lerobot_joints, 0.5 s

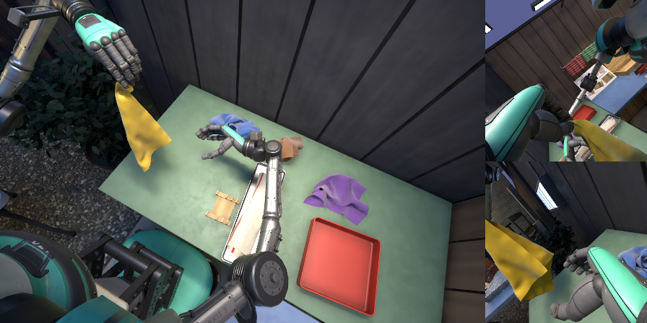R joints 56 34 -58 61 137 -73 -15, 505 -67 954, -64 70 -31, 74 67 -1, 67, tips 15 6 124, 21 88 125, 4 88 125, -12 88 121, -28 90 109. L joints 68 30 -30 79 124 -97 -56, 460 78 1183, -20 -54 -82, 28 77 -57, 0, tips 13 -39 125, 18 -51 126, 3 -48 126, -13 -47 121, -28 -48 110. Torso joints 288. Base. Camera 238 -305 1560, 41 15 -90, 45 -89 5
{"right_j1.pos": 56.3, "right_j2.pos": 34.0, "right_j3.pos": -57.8, "right_j4.pos": 60.7, "right_j5.pos": 136.5, "right_j6.pos": -72.7, "right_j7.pos": -15.0, "right_grip.pos": 70, "right_thumb_x.pos": 15.0, "right_thumb_y.pos": 5.6, "right_thumb_z.pos": 124.1, "right_index_x.pos": 21.3, "right_index_y.pos": 87.6, "right_index_z.pos": 125.0, "right_middle_x.pos": 4.0, "right_middle_y.pos": 88.0, "right_middle_z.pos": 125.0, "right_ring_x.pos": -12.2, "right_ring_y.pos": 88.4, "right_ring_z.pos": 121.3, "right_little_x.pos": -27.5, "right_little_y.pos": 90.0, "right_little_z.pos": 108.9, "left_j1.pos": 67.6, "left_j2.pos": 29.6, "left_j3.pos": -30.5, "left_j4.pos": 79.2, "left_j5.pos": 124.5, "left_j6.pos": -97.1, "left_j7.pos": -55.7, "left_grip.pos": 0, "left_thumb_x.pos": 12.8, "left_thumb_y.pos": -38.9, "left_thumb_z.pos": 125.0, "left_index_x.pos": 17.5, "left_index_y.pos": -50.9, "left_index_z.pos": 125.5, "left_middle_x.pos": 3.3, "left_middle_y.pos": -48.3, "left_middle_z.pos": 126.3, "left_ring_x.pos": -12.6, "left_ring_y.pos": -46.8, "left_ring_z.pos": 121.4, "left_little_x.pos": -27.8, "left_little_y.pos": -48.4, "left_little_z.pos": 109.6, "t1.pos": 288.0, "forward.pos": 0.0, "left.pos": 0.0, "turn_left.pos": 0.0}

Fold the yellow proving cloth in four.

{"right_j1.pos": 56.9, "right_j2.pos": 31.8, "right_j3.pos": -58.5, "right_j4.pos": 60.7, "right_j5.pos": 136.5, "right_j6.pos": -71.7, "right_j7.pos": -14.0, "right_grip.pos": 70, "right_thumb_x.pos": 15.1, "right_thumb_y.pos": 5.3, "right_thumb_z.pos": 124.1, "right_index_x.pos": 21.2, "right_index_y.pos": 87.7, "right_index_z.pos": 125.0, "right_middle_x.pos": 4.0, "right_middle_y.pos": 88.2, "right_middle_z.pos": 125.1, "right_ring_x.pos": -12.1, "right_ring_y.pos": 88.6, "right_ring_z.pos": 121.3, "right_little_x.pos": -27.5, "right_little_y.pos": 90.0, "right_little_z.pos": 109.0, "left_j1.pos": 67.6, "left_j2.pos": 29.6, "left_j3.pos": -30.5, "left_j4.pos": 79.2, "left_j5.pos": 124.5, "left_j6.pos": -97.1, "left_j7.pos": -55.6, "left_grip.pos": 0, "left_thumb_x.pos": 17.2, "left_thumb_y.pos": -63.2, "left_thumb_z.pos": 115.5, "left_index_x.pos": 19.5, "left_index_y.pos": -36.2, "left_index_z.pos": 119.8, "left_middle_x.pos": 4.2, "left_middle_y.pos": -41.2, "left_middle_z.pos": 122.5, "left_ring_x.pos": -12.6, "left_ring_y.pos": -46.8, "left_ring_z.pos": 121.4, "left_little_x.pos": -27.8, "left_little_y.pos": -48.4, "left_little_z.pos": 109.7, "t1.pos": 287.6, "forward.pos": 0.1, "left.pos": -0.1, "turn_left.pos": 0.0}
